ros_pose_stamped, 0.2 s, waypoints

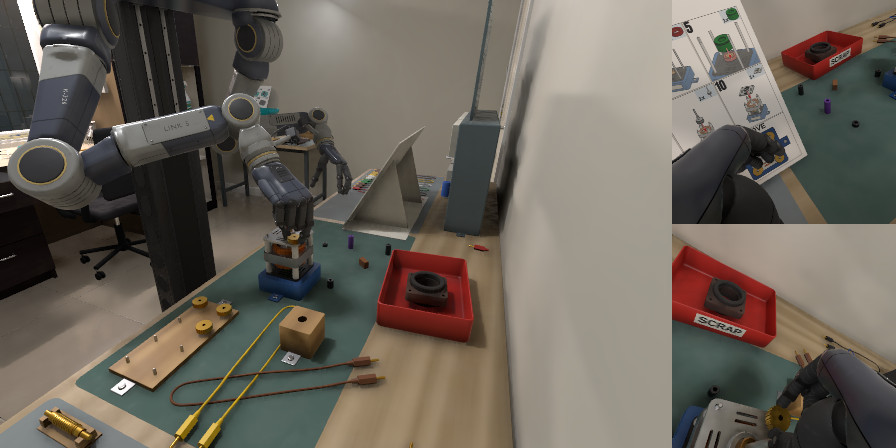R 454 -74 934, 0 0 -100, 100 -7 0, 9, tips 12 30 124, 16 63 125, 7 45 63, -11 43 56, -22 42 51. L 242 307 903, 1 -42 -91, -100 -2 0, 95, tips 15 8 124, 21 -101 126, 4 -102 125, -13 -102 121, -28 -100 105. Base. Camera 855 -502 1202, -53 75 -39, 81 59 2
right_pose: {position: {x: 0.4543, y: -0.0736, z: 0.9338}, orientation: {x: 0.732, y: 0.681, z: 0.002, w: 0.001}}
right_gripper: {position: 0.0091}
right_thumb: {thumb_x: 0.0118, thumb_y: 0.0298, thumb_z: 0.1241}
right_index: {index_x: 0.0159, index_y: 0.0632, index_z: 0.1253}
right_middle: {middle_x: 0.0066, middle_y: 0.0447, middle_z: 0.0631}
right_ring: {ring_x: -0.0105, ring_y: 0.0428, ring_z: 0.0563}
right_little: {little_x: -0.0220, little_y: 0.0418, little_z: 0.0508}
left_pose: {position: {x: 0.2421, y: 0.3066, z: 0.9029}, orientation: {x: 0.697, y: -0.684, z: 0.157, w: 0.151}}
left_gripper: {position: 0.0951}
left_thumb: {thumb_x: 0.0151, thumb_y: 0.0083, thumb_z: 0.1242}
left_index: {index_x: 0.0206, index_y: -0.1015, index_z: 0.1255}
left_middle: {middle_x: 0.0035, middle_y: -0.1022, middle_z: 0.1252}
left_ring: {ring_x: -0.0130, ring_y: -0.1022, ring_z: 0.1215}
left_little: {little_x: -0.0278, little_y: -0.1000, little_z: 0.1047}
base: {forward: 0.0000, left: 0.0000, turn_left: 0.000}

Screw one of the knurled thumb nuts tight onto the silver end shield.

right_pose: {position: {x: 0.4536, y: -0.0739, z: 0.9342}, orientation: {x: 0.732, y: 0.681, z: 0.002, w: 0.001}}
right_gripper: {position: 0.0000}
right_thumb: {thumb_x: 0.0163, thumb_y: 0.0368, thumb_z: 0.1226}
right_index: {index_x: 0.0164, index_y: 0.0577, index_z: 0.1238}
right_middle: {middle_x: 0.0065, middle_y: 0.0447, middle_z: 0.0635}
right_ring: {ring_x: -0.0103, ring_y: 0.0429, ring_z: 0.0563}
right_little: {little_x: -0.0216, little_y: 0.0417, little_z: 0.0507}
left_pose: {position: {x: 0.2421, y: 0.3065, z: 0.9028}, orientation: {x: 0.697, y: -0.684, z: 0.157, w: 0.150}}
left_thumb: {thumb_x: 0.0151, thumb_y: 0.0081, thumb_z: 0.1242}
left_middle: {middle_x: 0.0035, middle_y: -0.1024, middle_z: 0.1252}
left_ring: {ring_x: -0.0130, ring_y: -0.1024, ring_z: 0.1214}
left_little: {little_x: -0.0281, little_y: -0.1010, little_z: 0.1044}
base: {forward: -0.0001, left: -0.0002, turn_left: 0.000}
